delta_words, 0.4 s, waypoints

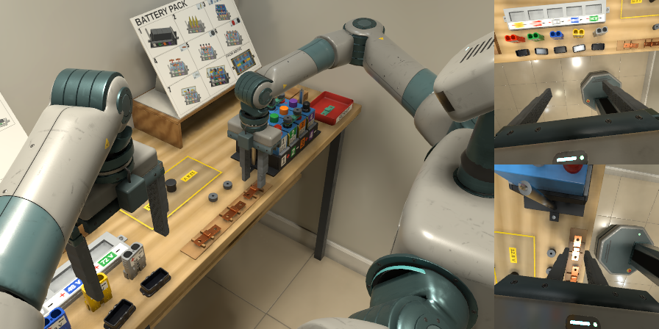R 20 749 892, 1 100 -1, 81 -1 -59, 38. L -169 511 431, 0 100 0, 53 0 85, 128. Base. Camera 803, 0 62 79, 100 0 0

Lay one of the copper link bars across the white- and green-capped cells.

R right 1 down 27 away 2 ccw 1 L right 0 B500500500
